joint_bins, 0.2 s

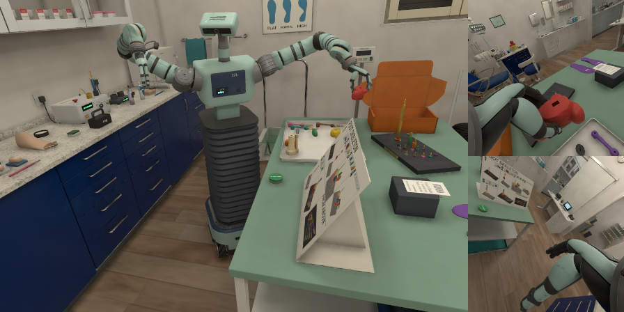R joints 49 129 -20 111 141 -78 42, 392 -401 396, 0 0 -100, 100 0 0, 81, tips 13 -10 103, 18 89 104, 3 90 105. L joints 123 98 -116 98 -122 65 -104, 556 472 278, 33 -24 -91, -58 -82 1, 33, tips 13 -14 105, 17 -61 105, 3 -59 105. Torso joints 247. Base. Camera 1611 -334 600, -88 19 -44, 25 97 -8

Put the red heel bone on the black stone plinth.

128 128 129 127 129 127 128 255 128 128 128 128 128 128 128 128 128 136 128 113 103 137 124 118 58 128 128 128 128 128 128 128 128 128 127 128 128 128
